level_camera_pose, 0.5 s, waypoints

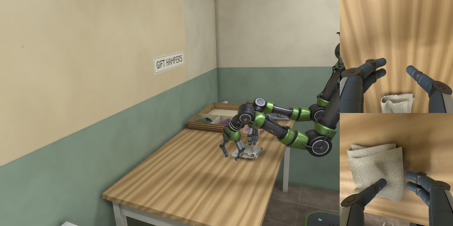R 431 676 1483, -17 95 -25, 53 30 79, 38, tips 0 -28 145, 12 27 147, -12 27 146. L 256 613 1207, 0 100 0, -79 0 61, 39, tips 0 28 145, 12 -28 147, -12 -27 146. Base. Camera 1500, -2 29 96, 100 8 0
R608669621483595475553530579038t500500500i500500500m500500500 L564653552500600500421500561039t500500500i500500500m500500500 B500500500

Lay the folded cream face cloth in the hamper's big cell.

R608674621483595475553530579038t500499499i500499499m500500501
